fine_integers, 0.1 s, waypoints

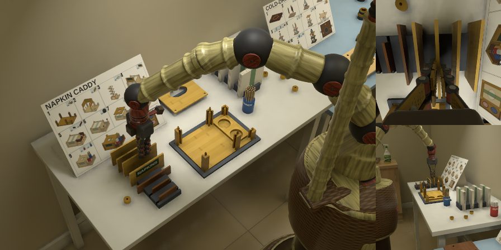R 417 603 104, 0 1 -100, 95 30 1, 5. Base. Camera -621 863 1447, 61 -25 -75, -38 -92 0
41739,60307,10359,18622,25301,113,504,0,0,0

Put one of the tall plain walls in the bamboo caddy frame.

41595,59571,19282,18642,25247,175,30,-11,-44,-3
